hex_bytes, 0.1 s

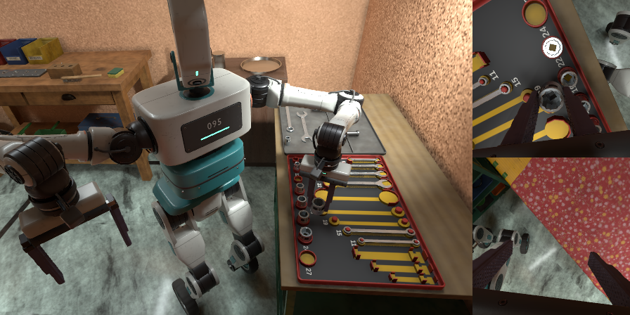R -326 529 348, 0 100 0, -80 0 -60, 128. L 217 691 614, 0 100 1, -91 -1 41, 40. Base. Camera 787, -3 63 78, 100 5 0

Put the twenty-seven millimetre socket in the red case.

80080080080080080000094E7EB80D800800800C3C800800800
